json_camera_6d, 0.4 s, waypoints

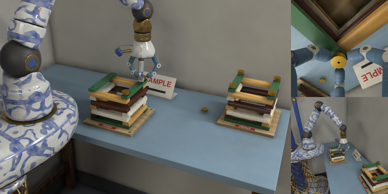R -10 -68 1254, 0 89 46, 13 -45 88, 29, tips 0 -22 132, 19 11 132, -19 11 133. Base. Camera 1463, 0 -89 -46
{"arm": {"position": [-0.010, -0.068, 1.254], "rotation": [-0.991, -0.061, 0.116, 0.131, -0.453, 0.882], "gripper": 0.029, "thumb": [0.000, -0.022, 0.132], "index": [0.019, 0.011, 0.132], "middle": [-0.019, 0.011, 0.133]}, "base": [0.000, 0.000, 0.000]}

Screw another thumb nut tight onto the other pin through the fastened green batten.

{"arm": {"position": [-0.009, -0.069, 1.253], "rotation": [-0.672, 0.336, -0.660, -0.740, -0.310, 0.597], "gripper": 0.029, "thumb": [0.000, -0.022, 0.132], "index": [0.019, 0.012, 0.133], "middle": [-0.020, 0.012, 0.133]}, "base": [0.000, 0.000, 0.000]}
